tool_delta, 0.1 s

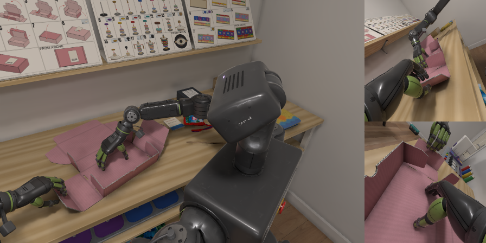R -269 700 699, -2 100 -1, -80 -2 -60, 90, tips 15 -6 124, 21 99 125, 4 99 125, -13 100 122, -28 100 105. L -397 653 482, 25 89 37, -51 45 -74, 17, tips 15 -33 123, 21 -64 125, 4 -66 125, -12 -67 122, -27 -69 109. Base. Camera 1466, 1 57 82, 100 -2 0

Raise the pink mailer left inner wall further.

R501497514501501500485t499513502i500500500m500498502r500500500l500500500 L501499518500501502508t500507502i500498501m500500501r500500500l500500500 B500500500
